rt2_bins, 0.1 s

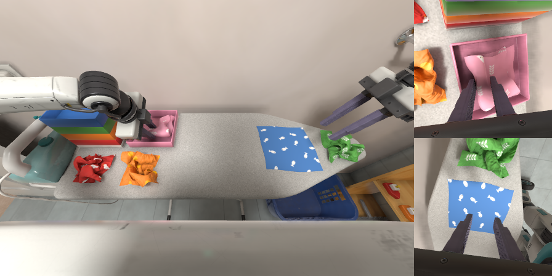R 410 -382 1010, 0 34 -94, -100 0 0, 45. L 463 210 929, 35 0 -94, 94 0 35, 31. Base. Head 0 55. Camera 143 0 1343, 57 0 -82, 0 -100 0

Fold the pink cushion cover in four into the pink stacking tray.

0 128 128 128 128 128 128 165 127 128 138 124 135 128 184 128 128 128 128 128
